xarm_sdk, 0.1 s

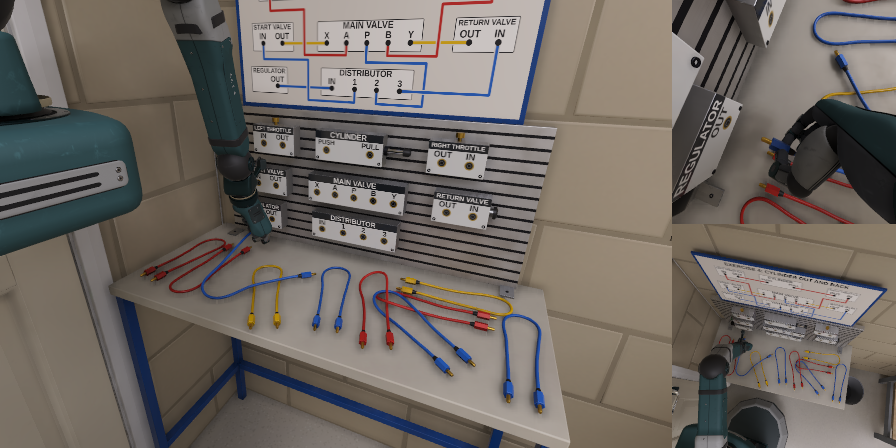R 608 203 64, 39 65 -65, -1 -70 -71, 0, tips 18 36 105, 19 57 107, 7 45 63. Camera -62 -390 466, 82 42 -39, 46 -89 2
arm.set_servo_cartesian([608.2, 202.7, 63.6, -132.4, -15.3, -16.9])
arm.set_gripper_position(4)
arm.move_thumb(18.3, 35.8, 104.9)
arm.move_index(18.6, 57.0, 106.6)
arm.move_middle(6.7, 45.4, 62.6)

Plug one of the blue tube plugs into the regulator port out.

arm.set_servo_cartesian([635.1, 203.6, 59.3, -132.4, -15.0, -17.8])
arm.set_gripper_position(0)
arm.move_thumb(20.1, 52.5, 94.1)
arm.move_index(22.5, 40.8, 97.0)
arm.move_middle(6.7, 45.0, 62.6)
